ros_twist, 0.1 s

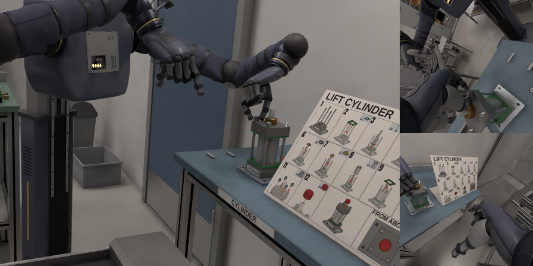R 468 -109 253, 1 26 -97, 100 -5 0, 72, tips 15 -12 123, 15 106 124, 6 44 74, -10 40 66, -21 39 60. L 552 142 166, 24 -25 -94, 71 71 -1, 7, tips 16 -32 124, 15 -63 125, 7 -44 64, -10 -42 57, -22 -41 52. Base. Camera 1055 -956 427, -51 82 -26, 84 54 9

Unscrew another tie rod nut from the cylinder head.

right_twist: {linear: {x: 0.000, y: 0.000, z: 0.000}, angular: {x: 0.00, y: 0.00, z: 0.00}}
right_gripper: {position: 0.072}
right_thumb: {thumb_x: 0.000, thumb_y: 0.000, thumb_z: 0.000}
right_index: {index_x: 0.000, index_y: 0.000, index_z: 0.000}
right_middle: {middle_x: 0.000, middle_y: 0.000, middle_z: 0.000}
right_ring: {ring_x: 0.000, ring_y: 0.000, ring_z: 0.000}
right_little: {little_x: 0.000, little_y: 0.000, little_z: 0.000}
left_twist: {linear: {x: 0.000, y: 0.000, z: 0.000}, angular: {x: 0.00, y: 0.00, z: 0.00}}
left_gripper: {position: 0.008}
left_thumb: {thumb_x: 0.000, thumb_y: 0.000, thumb_z: 0.000}
left_index: {index_x: 0.000, index_y: 0.000, index_z: 0.000}
left_middle: {middle_x: 0.000, middle_y: 0.000, middle_z: 0.000}
left_ring: {ring_x: 0.000, ring_y: 0.011, ring_z: 0.051}
left_little: {little_x: 0.009, little_y: 0.011, little_z: 0.039}
cmd_vel: {linear: {x: 0.000, y: 0.000}, angular: {z: 0.00}}
